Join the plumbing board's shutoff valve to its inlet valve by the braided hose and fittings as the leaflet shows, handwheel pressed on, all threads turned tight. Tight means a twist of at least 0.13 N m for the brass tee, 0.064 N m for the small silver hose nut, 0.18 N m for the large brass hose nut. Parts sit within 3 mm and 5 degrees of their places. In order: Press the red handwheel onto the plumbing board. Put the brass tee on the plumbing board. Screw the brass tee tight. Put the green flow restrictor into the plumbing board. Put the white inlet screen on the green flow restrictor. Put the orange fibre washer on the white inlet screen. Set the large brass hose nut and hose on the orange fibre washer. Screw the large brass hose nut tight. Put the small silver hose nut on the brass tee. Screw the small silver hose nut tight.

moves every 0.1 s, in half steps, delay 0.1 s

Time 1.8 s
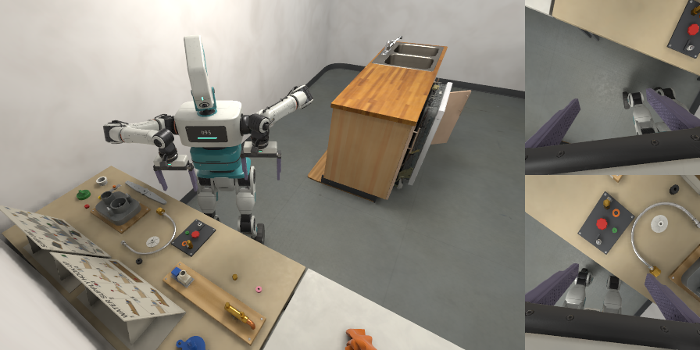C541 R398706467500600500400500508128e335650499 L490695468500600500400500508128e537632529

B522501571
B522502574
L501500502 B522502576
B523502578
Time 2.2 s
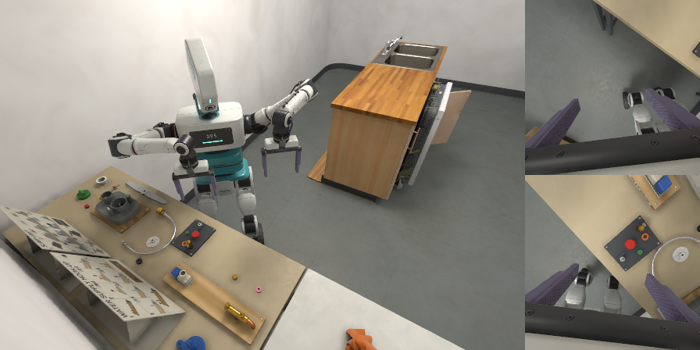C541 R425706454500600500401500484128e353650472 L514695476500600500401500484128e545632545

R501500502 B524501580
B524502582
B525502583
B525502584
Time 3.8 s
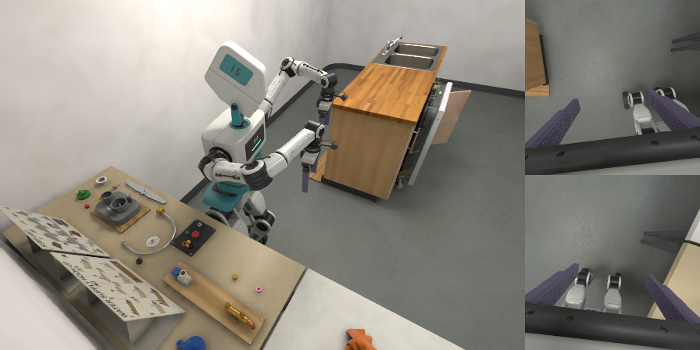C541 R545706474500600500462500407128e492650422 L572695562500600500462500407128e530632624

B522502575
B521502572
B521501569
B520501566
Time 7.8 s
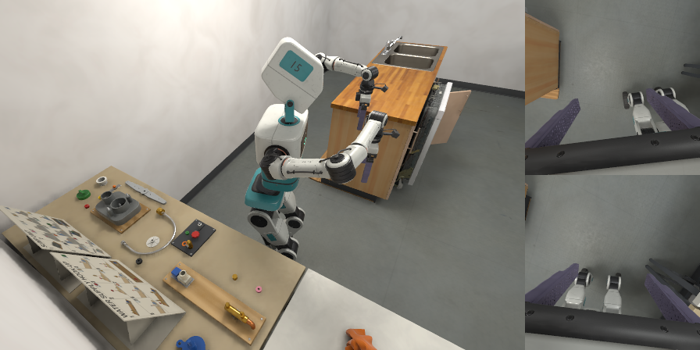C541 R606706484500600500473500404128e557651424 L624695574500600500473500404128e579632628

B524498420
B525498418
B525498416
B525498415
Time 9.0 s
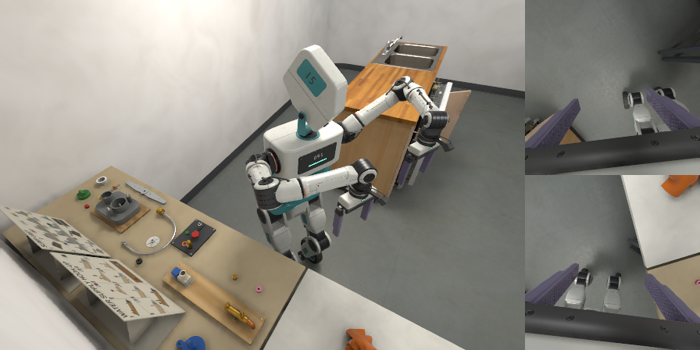C541 R568706405500600500412500453128e494651399 L645695455500600500412500453128e652632530

B525498417
B525498419
B524499421
B523499422
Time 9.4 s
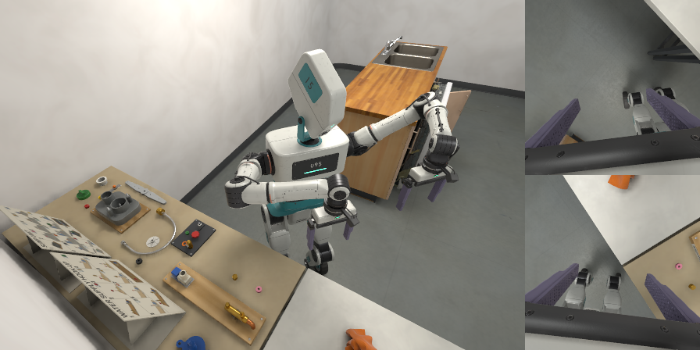C541 R545706389500600500403500476128e471651402 L632695418500600500403500476128e657632488

B523498424
B522498427
B521499430
B520499432
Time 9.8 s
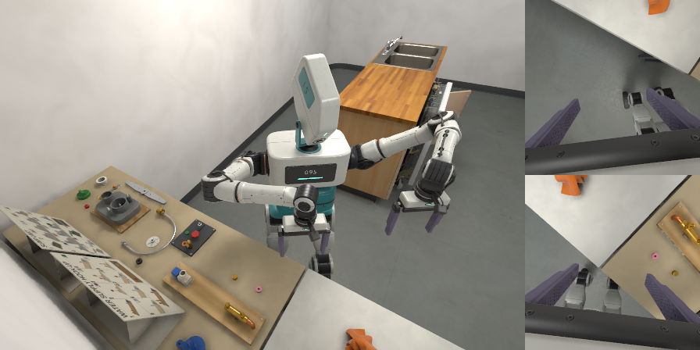C541 R523706381500600500400500497128e452651410 L614695392500600500400500497128e652632451

B520499435
B519499439
B518499443
B516499446
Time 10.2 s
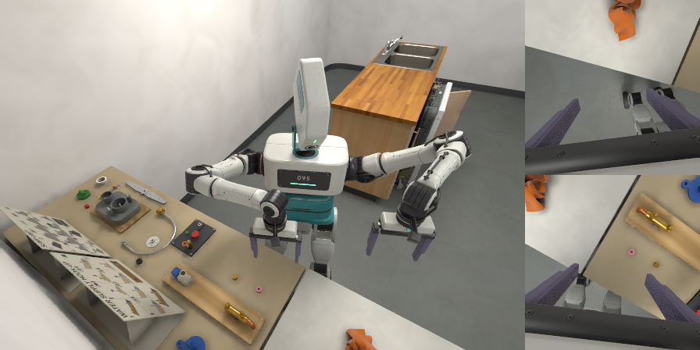C541 R501706378500600500401500517128e437651420 L592695369500600500401500517128e642632421

B515499449
B514500453
B513500458
R502500499 L503500500 B511500463
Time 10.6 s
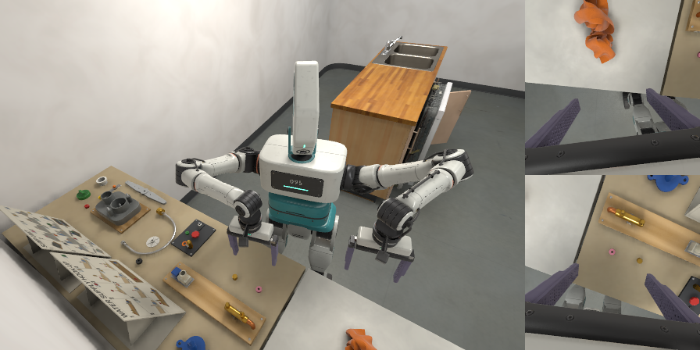C541 R481706378500600500406500534128e427651429 L569695354500600500406500534128e629632398

B510499467
B509499471
B508500475
B506500480
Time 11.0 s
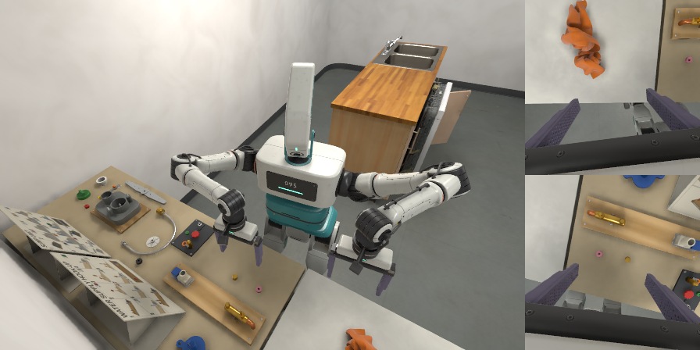C541 R469706380500600500410500544128e421651437 L555695347500600500410500544128e619632385

B504500485
R503500500 L503500500 B503500489
B502500494
L502500499
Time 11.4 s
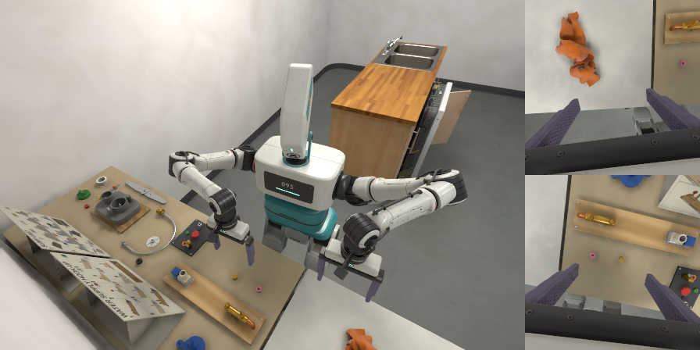C541 R464706382500600500412500548128e419651440 L548695344500600500412500548128e614632379

hold
hold
hold
hold
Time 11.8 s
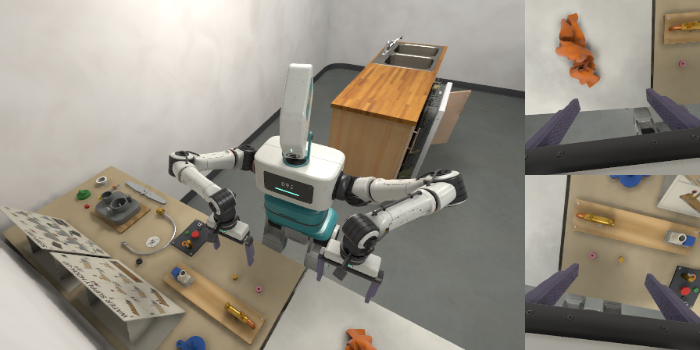C541 R464706382500600500413500549128e419651440 L548695344500600500413500548128e614632379

hold
R506502501500502497500
R515504504501506492500
R525506507502510486500
R536506509504516482500e495502503
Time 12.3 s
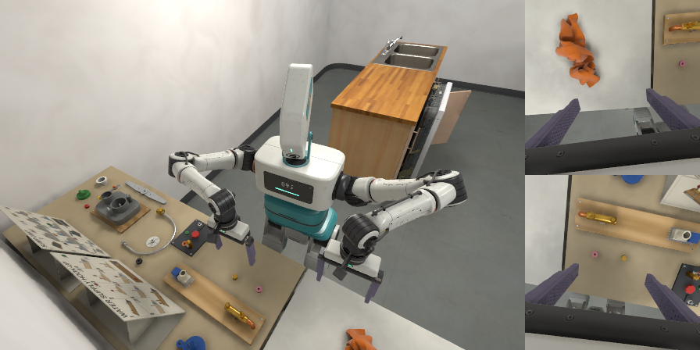C541 R466707382504600501414503551128e418651440 L548695344500600500413500548128e614632379

R546506509507520475500e496500505
R555502512511526470500e492506506
R566498514513532464500e489510508
R574492514515536460500e487512509
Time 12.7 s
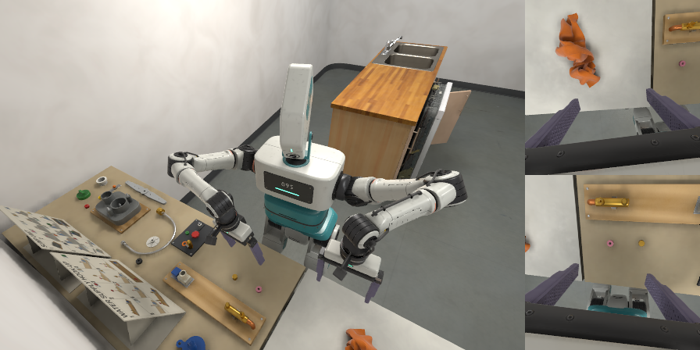C541 R477708384524597504426515566128e417652441 L548695344500600500413500549128e614632379

R581482514522542455500e485516510
R584470511530548452500e485516510
R585456506536552447500e484518512
R583444500544556444500e482520513
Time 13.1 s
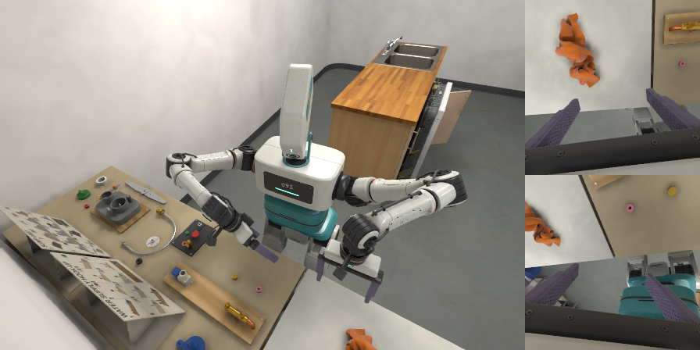C541 R495703387557582507459521589128e414655443 L548695344500600500413500548128e614632379

R573430489553560443500e482522513
R561418476560564440500e480522517
R545410460570566436500e480524520
R527408444578566434500e481524518
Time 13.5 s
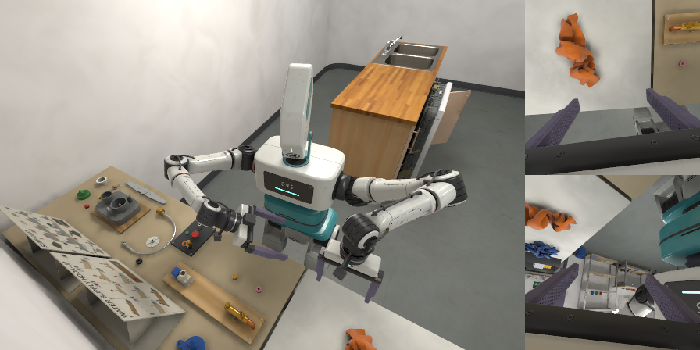C541 R510687383588548499508487599128e411659446 L548695344500600500413500549128e614632379

R503410429586564431500e479526522
R475414413588564427500e479526525
R441422400586564424500e476528532
R405432394576564424500e473532539
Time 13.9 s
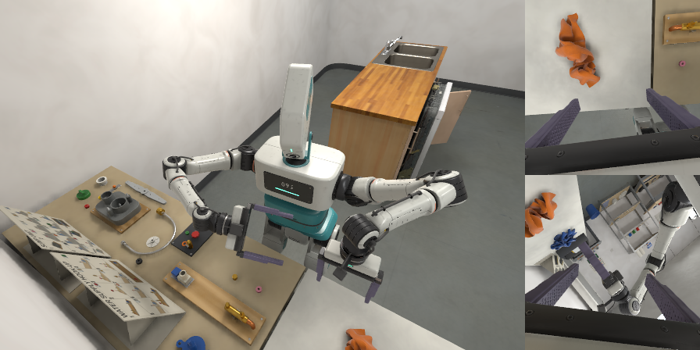C541 R508668366595507470524423559128e407663451 L548695344500600500413500548128e614632379

R371446395562566429500e470534551
R343466408552568438500e472532557
R328492431547568449500e472532567
R324520456546564458500
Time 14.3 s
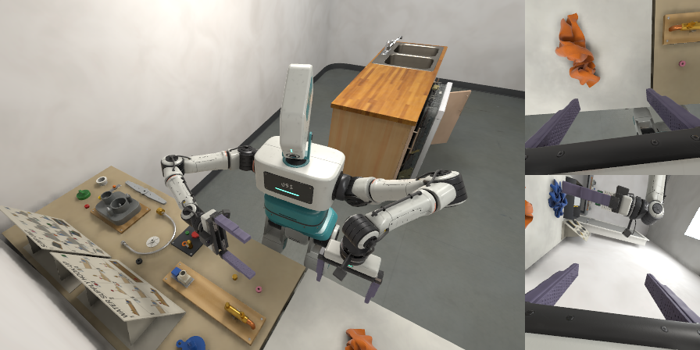C541 R478658345566488426494401511128e401669461 L548695344500600500413500548128e614632379

R331546480547558462500e480532566
R346572504550552467500e485530565
R366594529555546471500e489524564
R387602551556540472500e492520567
